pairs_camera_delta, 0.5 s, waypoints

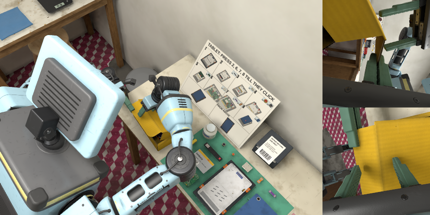R -62 16 1268, -42 47 78, 73 -33 59, 62. L -129 7 1292, 54 73 -42, -4 -47 -88, 2. Base. Camera 1261, 0 -50 -86

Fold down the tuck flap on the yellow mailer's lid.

R: position x=+0 y=+0 z=+0 | L: position x=+4 y=+6 z=-7 rotation rx=-0.7 ry=-3.4 rz=-4.0 grip=-2 | base forward=+0 left=+0 turn_left=+0.0
